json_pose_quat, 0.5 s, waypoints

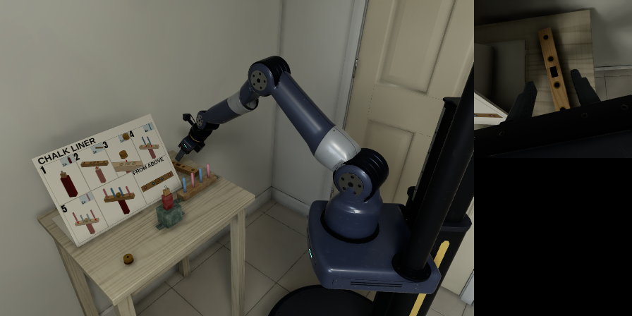R 629 -394 83, 52 -25 -81, -43 -90 0, 54. Base. Camera 333 759 813, 6 -84 -54, -100 -7 0
{"arm": {"position": [0.629, -0.394, 0.083], "rotation": [0.067, 0.929, -0.212, 0.297], "gripper": 0.054}, "base": [0.000, 0.000, 0.000]}

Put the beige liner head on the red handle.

{"arm": {"position": [0.657, -0.407, 0.034], "rotation": [0.073, 0.924, -0.217, 0.306]}}
